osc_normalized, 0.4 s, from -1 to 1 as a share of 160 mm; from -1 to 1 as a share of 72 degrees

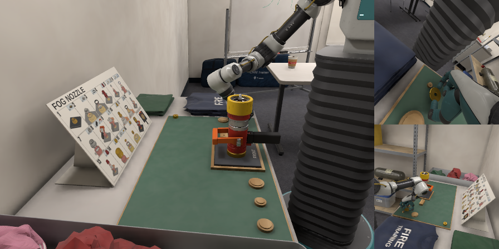R 273 -383 22, 1 0 -100, -50 87 -1, 18, tips 17 23 107, 17 69 108, 6 44 66, -9 40 59, -21 40 54. Base. Camera 1241 59 490, -72 -55 -42, -60 80 -2

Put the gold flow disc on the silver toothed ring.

[-0.160, 0.026, 0.091, 0.001, 0.002, 0.000, 0.67, -0.005, -0.012, 0.002, 0.000, 0.000, 0.000, 0.000, 0.006, 0.004, 0.000, 0.000, 0.000, -0.003, 0.002, 0.008, 0.000, 0.000, 0.000]
